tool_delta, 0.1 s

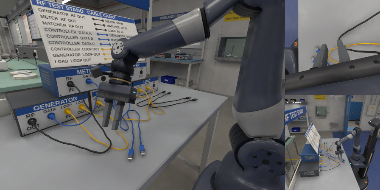R -92 221 363, -18 91 -39, -91 0 41, 25. Base. Camera 319, 1 33 94, 100 -2 0

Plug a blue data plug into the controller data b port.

R480450515515499470500 B500500500
